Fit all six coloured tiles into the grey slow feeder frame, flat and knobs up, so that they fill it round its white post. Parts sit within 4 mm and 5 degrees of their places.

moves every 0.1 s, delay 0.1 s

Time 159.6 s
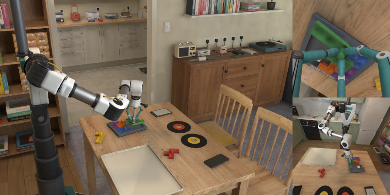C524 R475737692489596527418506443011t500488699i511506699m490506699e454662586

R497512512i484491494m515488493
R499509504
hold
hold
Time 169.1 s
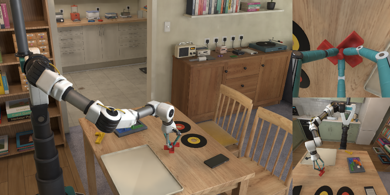C524 R536743625517593531403521490011t500488698i510506699m490507699e452657546

hold
R496491504500501500500
R492484508500502500500
R483480519500505500500t500511496m516489492
R474482530500507500500
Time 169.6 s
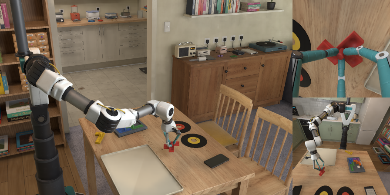C524 R535740626517593531403521491011t500488698i510506699m490507699e452656545

R464487543500511500500
R457491552500514501500
R451496559499517501500
R449498562499519501500
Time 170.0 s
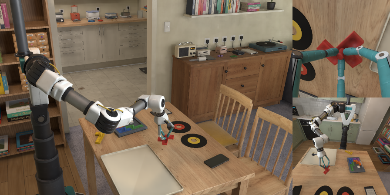C524 R525735638520593529402521503011t500488698i510505699m489506699e452658547

R448499564499521501500
R447499564500522501500
R447499565500523501500
R447500564500523501500
